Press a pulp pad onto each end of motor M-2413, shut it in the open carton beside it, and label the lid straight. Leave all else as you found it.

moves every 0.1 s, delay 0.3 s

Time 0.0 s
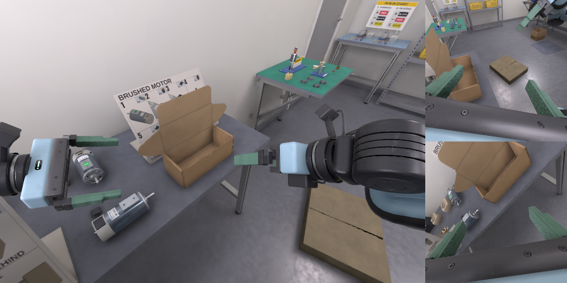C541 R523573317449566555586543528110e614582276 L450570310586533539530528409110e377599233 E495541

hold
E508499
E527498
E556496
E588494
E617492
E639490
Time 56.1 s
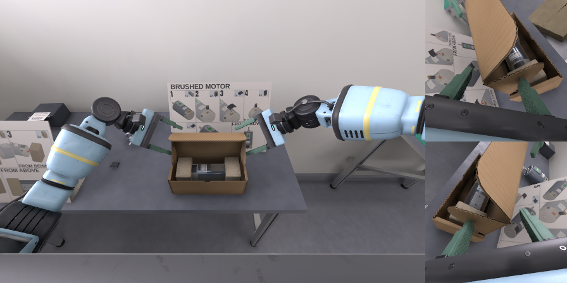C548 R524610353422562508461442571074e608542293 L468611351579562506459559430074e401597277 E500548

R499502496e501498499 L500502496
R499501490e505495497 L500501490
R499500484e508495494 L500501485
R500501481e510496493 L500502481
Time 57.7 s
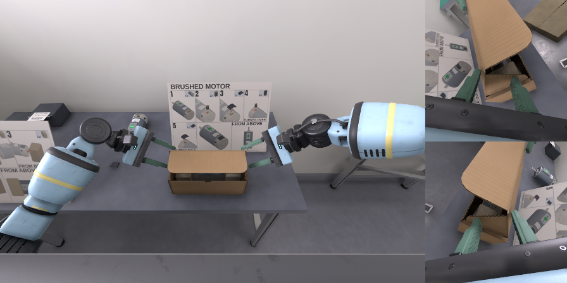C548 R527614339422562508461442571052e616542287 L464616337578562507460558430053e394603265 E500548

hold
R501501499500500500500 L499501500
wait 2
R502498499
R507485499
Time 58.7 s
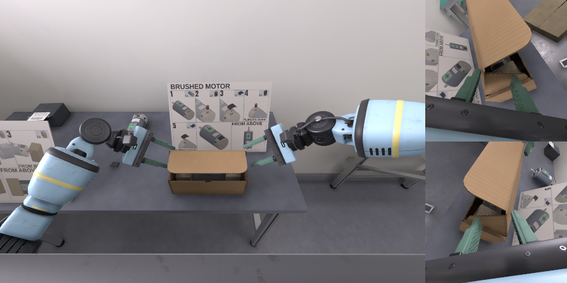C548 R529610339422562508461442571052e617540285 L464617337578562507460559430053e393603264 E500548

R487494493494514503491 L501503496499500500516
R484501492494516504500 L501503496
R483503491494517504493 L501503497500500500508
R483505490494517504500 L502503496
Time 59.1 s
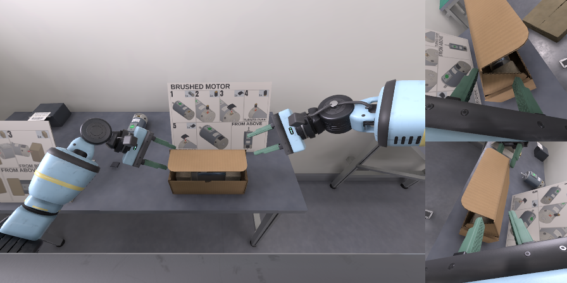C548 R528597337421560514470443577038e620530282 L464617337579562506460558430068e394603265 E500548

R483504491494517504492 L502503496500501500507
R483505491493518503500 L502503496
R484505491493518503493 L501503496500501501508
R484505491494517504500 L501503496
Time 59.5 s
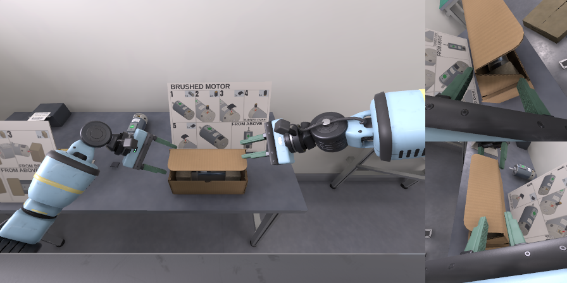C548 R519599333423557530498451587022e617526284 L464618336579561506460558429085e393604263 E500548

R485505491494517504494e483502513 L502503496500500500508
R485505490494518503500e485506513 L502504496
R485505490494518503491e486514513 L501503496500501500507
R485505491494517504500 L501503496
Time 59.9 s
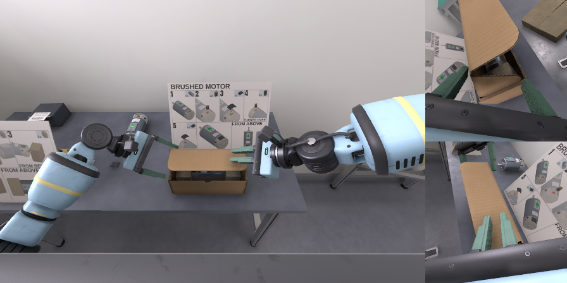C548 R513601330429556543521459589009e611523288 L465619334578562506460558429100e393604262 E500548

R486509492494516504500 L502503496
R491515495496511502500 L501502497
R495523499498506501500 L501502498
R498528505
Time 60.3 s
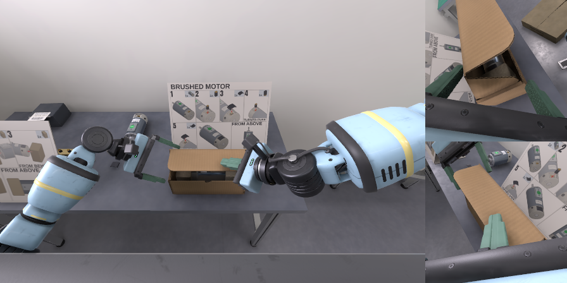C548 R506604326439557555546469583000e604528294 L465621333579561506460559430109e393605261 E500548

R499529511e500531502
R500524514e504529499 L500501498
R501519512500500500500 L500503496
R501514506 L499505493
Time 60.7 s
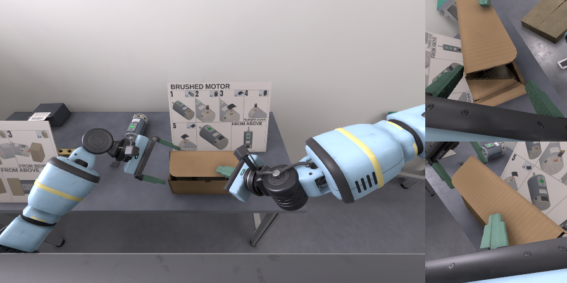C548 R504615328443557558553472580000e599541298 L465621332579561506460558430109e393605260 E500548

R501510500 L499507490
R501506497 L500509489
R501502495 L500510488
R503497491 L499512488
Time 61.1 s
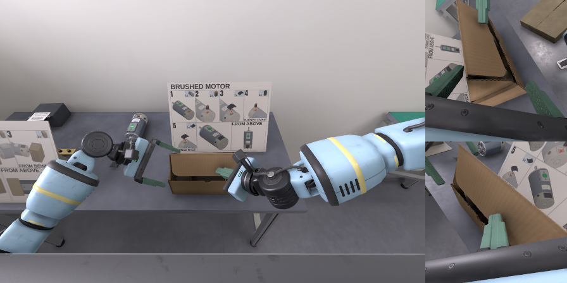C548 R504622330442557558553473580000e600548297 L465623329579561506460559430110e392606257 E500548

R507493486 L499512489
R511490483 L499513489
R513489483e519500489 L499515488499501502500
R514489486e523504485 L499519487
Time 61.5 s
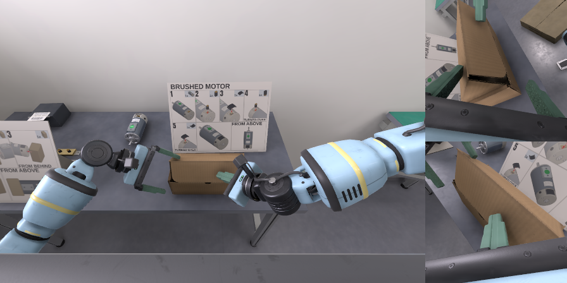C548 R505622326443558558553472580000e600549297 L465626326579561507461559430110e391607254 E500548

R515490489 L498523486
R515489494 L498527485
R514489498 L497532484
R512489500e517495487 L497535483
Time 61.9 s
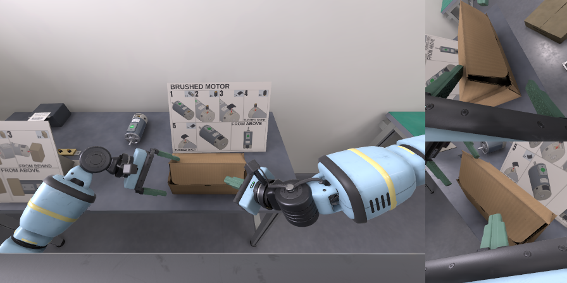C548 R511618320443558558553472580000e608549293 L465627325581558511464564432110e390609251 E500548

R495502501e497502503 L499501501500500500500
hold
hold
hold
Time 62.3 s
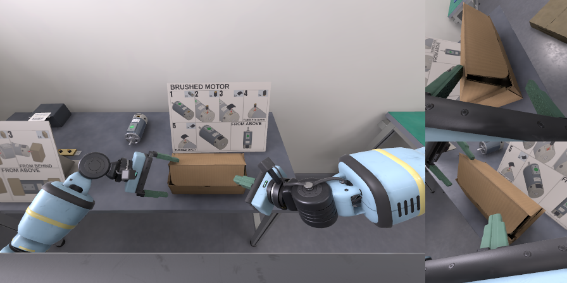C547 R516614319443558558554473580000e615546287 L466627325583553515468569435110e390610247 E500548

R502500499
hold
hold
R498494500 L500500502496502504500
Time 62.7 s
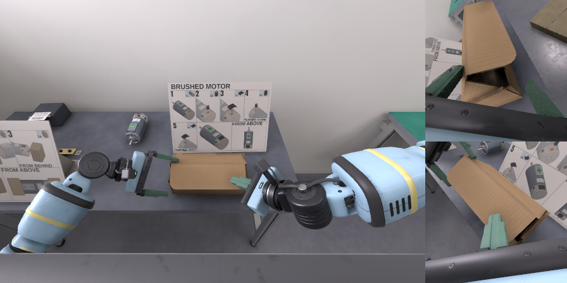C548 R514615319443557558553472580000e613546289 L466627325583554514467568434109e391610247 E500548

R496487500 L500498504493502507500
R493485503 L499496507493502507500
R489487506 L500497507494502505500
R485488509 L500495508
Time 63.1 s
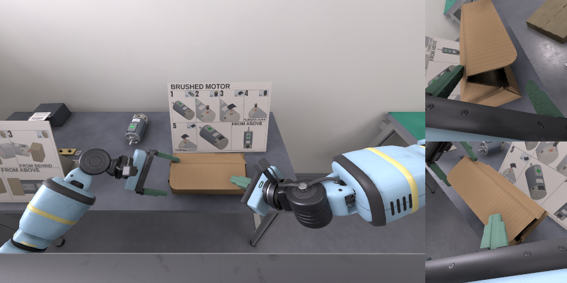C548 R514613319443557558553472580000e613546289 L466626326581558511464564432109e391609249 E500548

R483490510 L500494508
R485492509 L500495508
R488494509 L500496506
R493496505 L500497504
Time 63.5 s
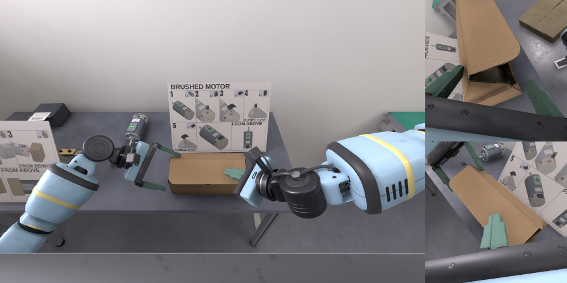C548 R509607322443557558553472580000e609541292 L466624329578563505459557429109e391606257 E500548

R497499501
hold
hold
hold
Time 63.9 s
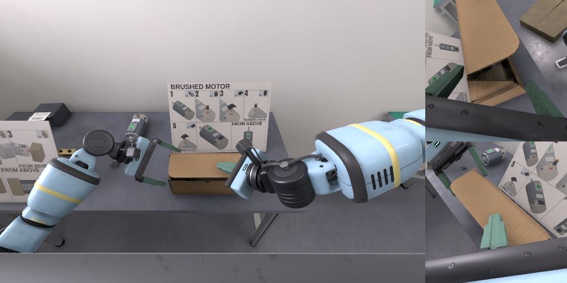C548 R504605325443557558553472580000e604538295 L466622331578563505459557429109e392605260 E500548

hold
R501501500
R501502500
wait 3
R500510501
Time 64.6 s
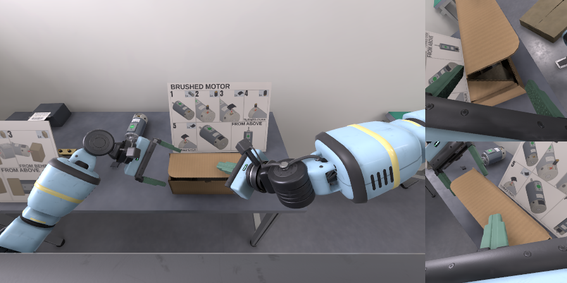C548 R504605325443557558553472580000e604538295 L466622331578563505459557429109e392605260 E500548

R500520502
R500526505
R500527509
R500526513 L500501499
R500522515 L500502498
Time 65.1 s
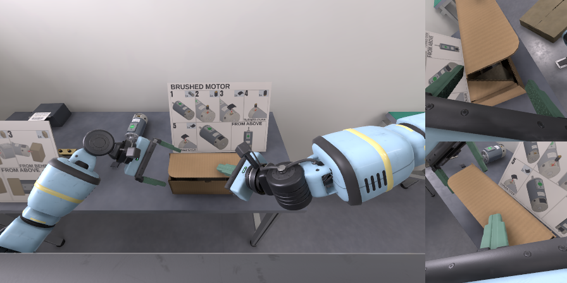C548 R504611325443557558553472580000e603544296 L466622331578563505459557429109e392605260 E500548

R500514511 L500503497
R500508505 L500504495
hold
hold
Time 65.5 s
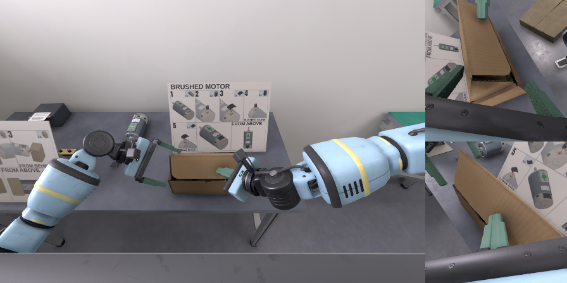C548 R504621331442557558553472580000e602550296 L466623330578563505459557429109e392606259 E500548

R500501502
hold
hold
hold
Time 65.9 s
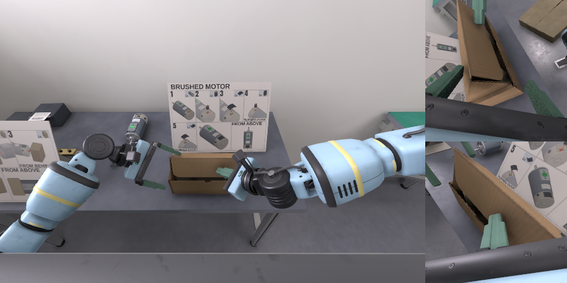C548 R504622331442557558553472580000e602551296 L466624329578563505459557429109e392606258 E500548

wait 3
R500502500 L500503498
R500503498 L500505495
R500505496 L500507494
R500505496 L500508493
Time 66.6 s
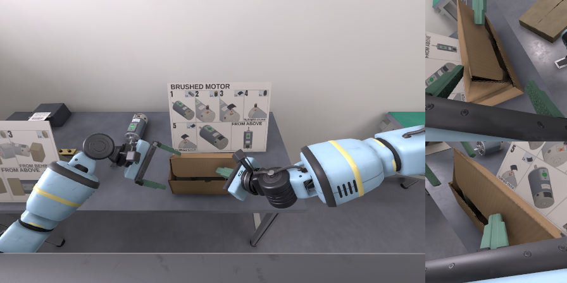C548 R504622331442557558553472580000e602551296 L466624329578563505459557429109e392606258 E500548

R500502495 L500509492
R500499495 L500509492
hold
L500504496
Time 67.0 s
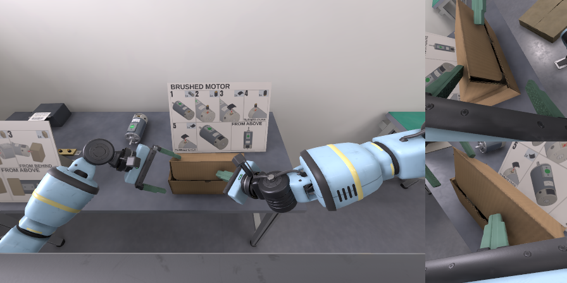C548 R504624329442558558553473580000e602553296 L466626326578562506460558429110e391607254 E500548

hold
hold
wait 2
R499499499
hold
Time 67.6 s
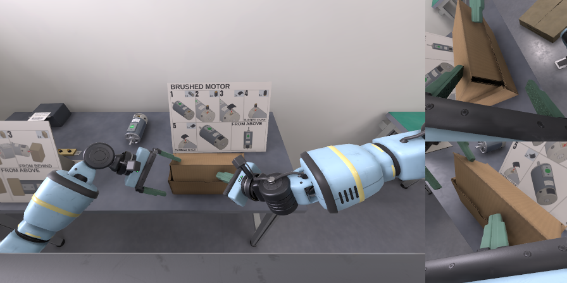C548 R504624328443558558553472580000e602553296 L466628325578562506460558429110e391608253 E500548

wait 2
R505496495 L500504496
R510492489 L500507494
R513489486 L500509493
R513488485 L500510493
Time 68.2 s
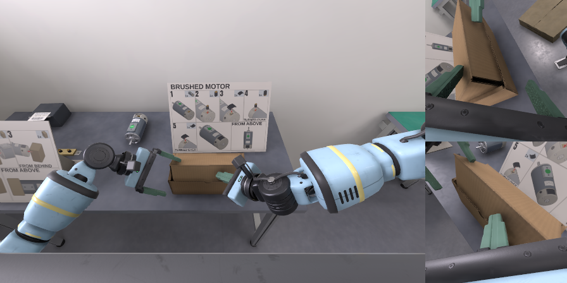C548 R504623328443558558553472580000e602553296 L466628325578562506460558429110e391608253 E500548

R513489487 L500510493
R514489490 L500511492
R515490494 L500511492
R515490498 L500511493
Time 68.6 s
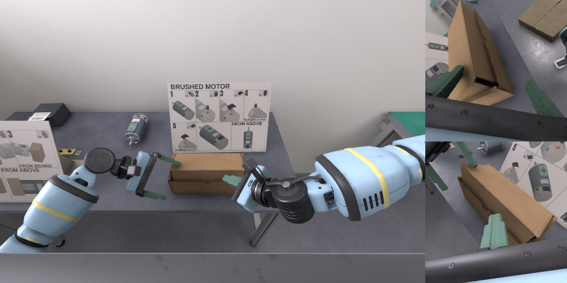C548 R510619322443557558553472580000e608550293 L466631323578562506460558429109e391608251 E500548

R513491500 L500512493
R511492501e515499486 L500512494
R507495500 L500511495
R504498500 L500510496
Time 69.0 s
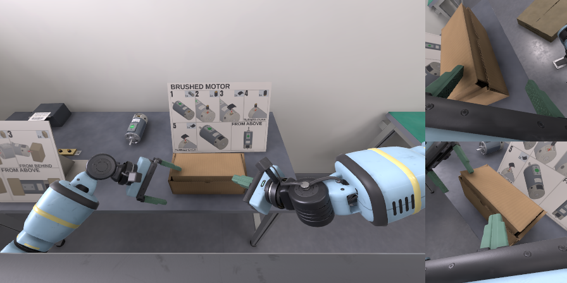C548 R516614319443557558553472580000e615546288 L466635321578562506459558429109e390609249 E500548

L500510497
L500507499
L500505499
L500503499
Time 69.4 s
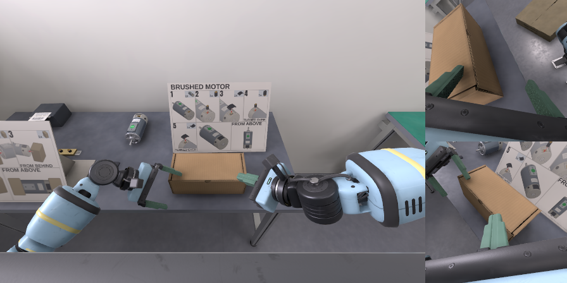C548 R519613320443558558553472580000e619546284 L466640319578562506459557429109e391610247 E500548

L500492499
L500481499
L500472500
L500473500
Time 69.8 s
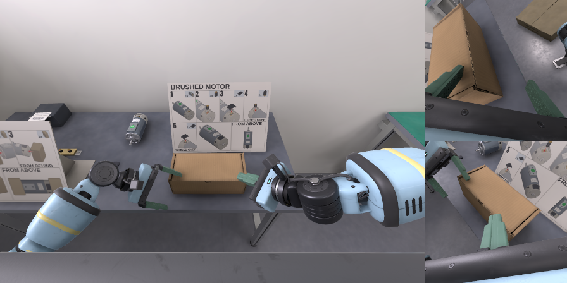C548 R519613320443558558553472580000e619546284 L466640319578562506459558429109e391611246 E500548

L500484500
L500495500
hold
hold
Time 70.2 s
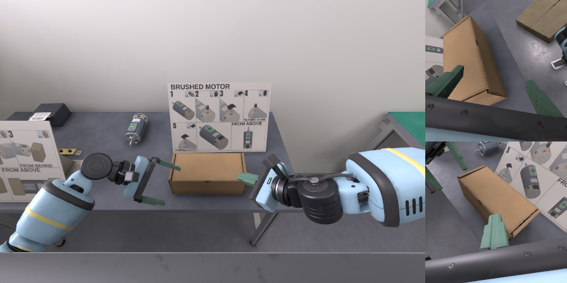C548 R519613320443558558553472580000e619546284 L466629319578563506459557429109e389608248 E500548

E507497
E529487
E562473
E595458
E621447
E634442
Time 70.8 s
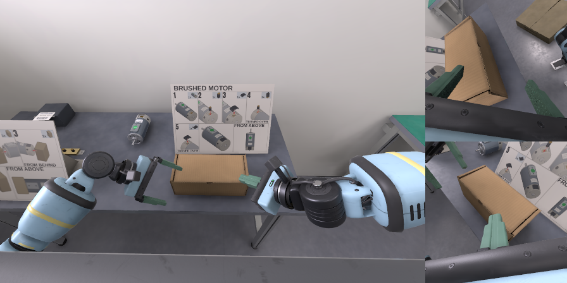C546 R525613318446558562558472576000e622547276 L471630320578563500454557432109e390609255 E504546

E632443
E616450
E587462
E551477
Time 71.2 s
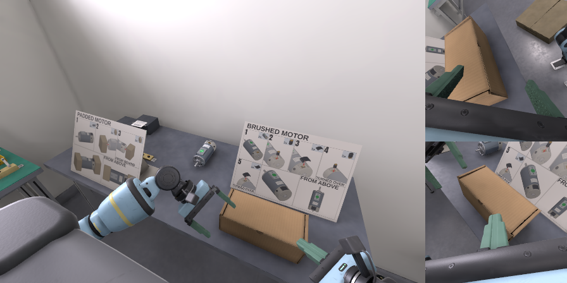C535 R560618296478558579585472544000e630551216 L513634321571563467430557457109e411613296 E529535

hold
hold
hold
hold
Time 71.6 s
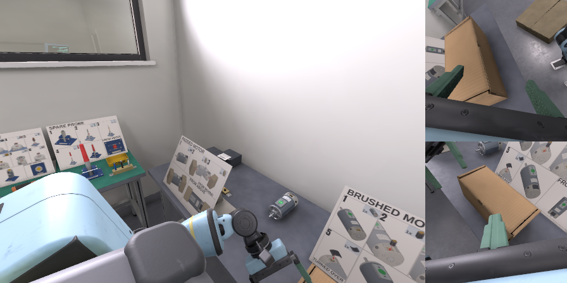C524 R584622263512558581596472505000e614555161 L551638305551563441418557491109e448617325 E553524

hold
hold
L500493491
L500485482
L500479475
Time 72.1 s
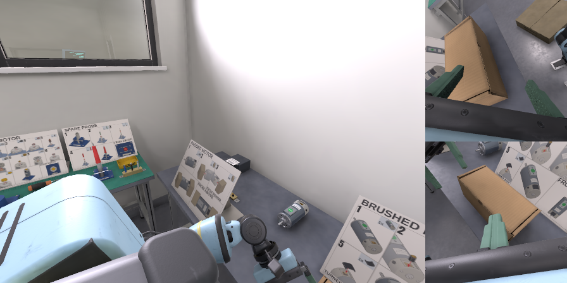C524 R585622260515558580596472502000e612556158 L553639303549563439418557493109e451618326 E555524

L500476470
L500473466
L500472465
L500473466
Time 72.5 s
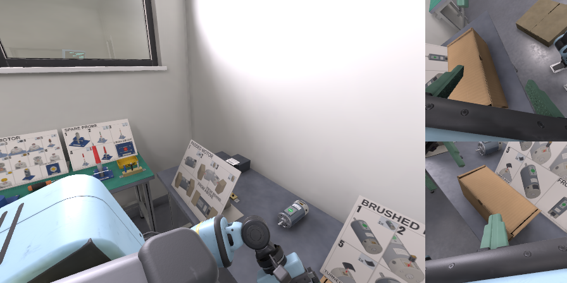C524 R585622260515558580596472502000e613556158 L553630293549563440418557493109e452618326 E555524

L500474468
L499478473
L499483480
L500491489
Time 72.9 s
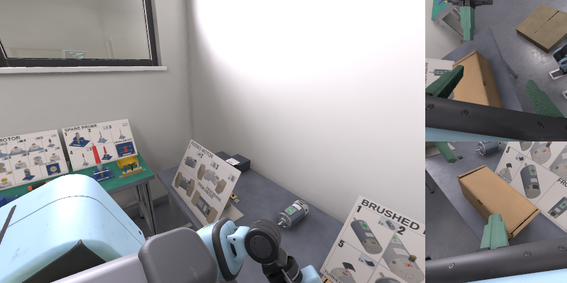C524 R585622260515558580596472502000e612556158 L553620280549563440418557493109e457619325 E555524

hold
hold
hold
hold
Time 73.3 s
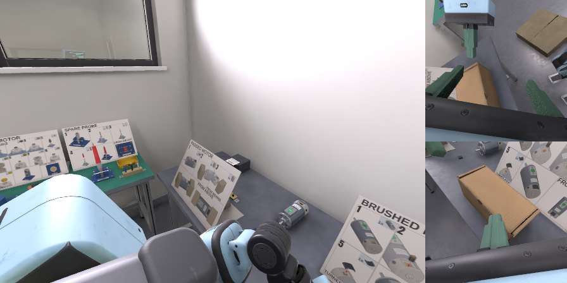C524 R584622260515558580596472502000e612556158 L553614273549563440418557493109e463620324 E555524

B500502499
B500504499
B501506499
B501509498
B500511497
B500513497
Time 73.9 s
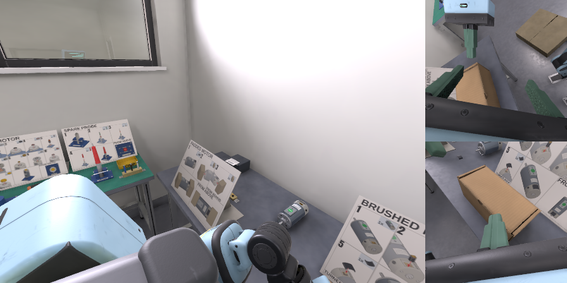C523 R584622260515558580596472502000e612556158 L553614273549563440418557493109e463620324 E555524

B501515497
B501517496
B501518496
B501520495
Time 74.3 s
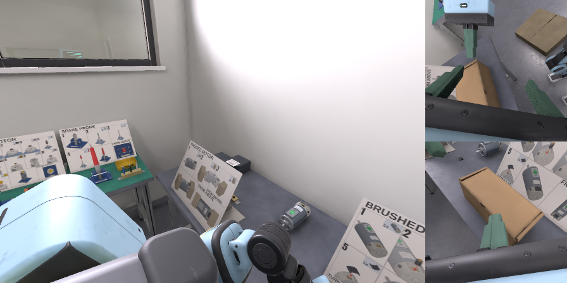C524 R585622260515558580596472502000e612556158 L553614273549563440418557493109e463620324 E555524

B501523495
B501525494
B501526494
B502527494
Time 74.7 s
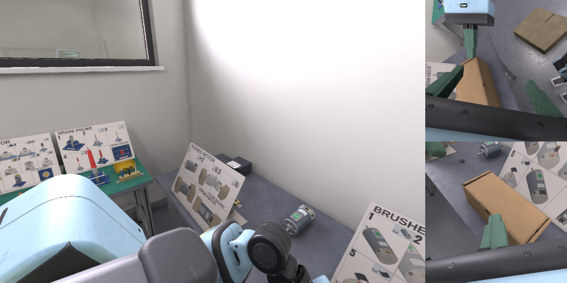C524 R584622260515558580596472502000e612556158 L553614273549563440418557493109e463620324 E555524

B502529494
B502530493
B501532492
B501533492
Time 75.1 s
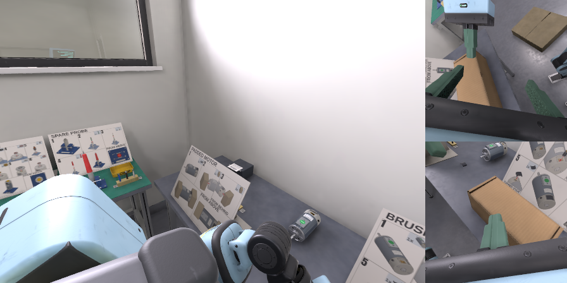C524 R585622260515558580596472502000e613556158 L553614273549563440418557493109e463620324 E555524

B502535492
B502536492
B502536492
B502537491
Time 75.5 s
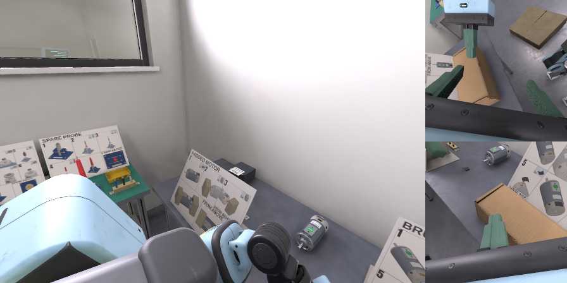C524 R585622260515558580596472502000e611556159 L553614273549563440418557493109e462620326 E555524

B502538491
B502539491
B502539491
B502539491
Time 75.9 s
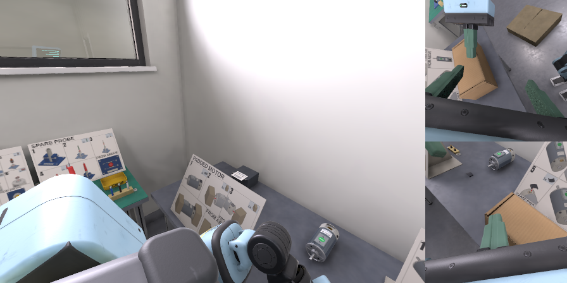C523 R584622260515558580596472502000e611556159 L553614273549563440418557493109e462620326 E555524

B502540491
B502540491
B502540491
B503540491
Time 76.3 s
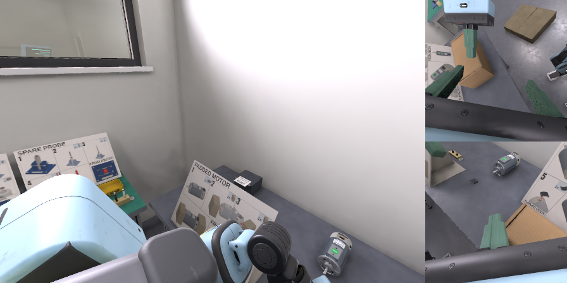C524 R585622260515558580596472502000e613556158 L553614273549563440418557493109e463620324 E555524

B503540491
B502539491
B502539491
B502539491
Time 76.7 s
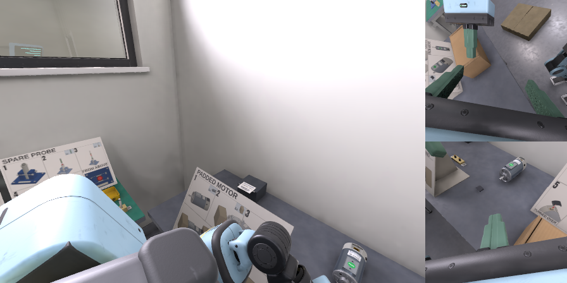C524 R585622260515558580596472502000e611556159 L553614273549563440418557493109e462620326 E555524

B502538491
B502537491
B502536492
B502535492
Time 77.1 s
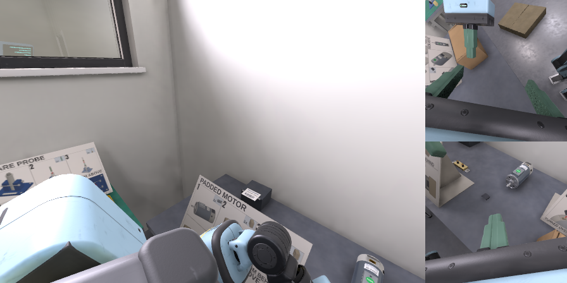C523 R585622260515558580596472502000e613556158 L553614273549563440418557493109e463620324 E555524

B502534492
B501533492
B501532493
B502531493
